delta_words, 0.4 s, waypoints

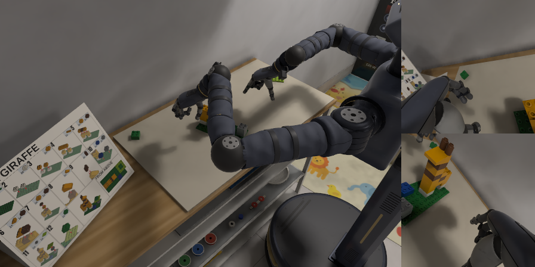R 241 784 1038, 0 100 0, -92 0 38, 72, tips 15 -12 123, 16 106 124, 6 44 76, -10 40 66, -22 39 60. L -40 759 875, 0 100 0, 99 0 -17, 44, tips 15 -17 124, 24 -76 126, 6 -76 125, -10 -41 66, -21 -39 59. Camera 889, 0 70 72, 100 0 0

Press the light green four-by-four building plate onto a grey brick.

R right 12 down 1 away 22 ccw 1 close 18t500513502i499487502m500500499r500500500l500500500 L right 0 open 1t500500500m500501500l500500500
